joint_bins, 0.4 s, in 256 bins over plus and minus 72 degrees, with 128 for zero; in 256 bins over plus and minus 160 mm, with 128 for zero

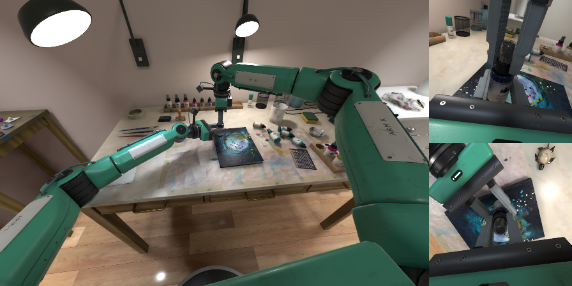R joints 106 27 -103 75 -74 88 150, 696 -156 135, -1 1 -100, 97 -24 -1, 22. L joints 69 16 -77 78 121 -20 127, 697 -164 91, 25 -95 -17, -97 -26 0, 32. Torso joints 476. Base. Camera 139 -17 495, 74 -15 -66, -20 -98 0

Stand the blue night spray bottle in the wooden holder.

128 128 128 128 128 128 128 1 128 128 128 128 128 128 128 175 128 128 128 128
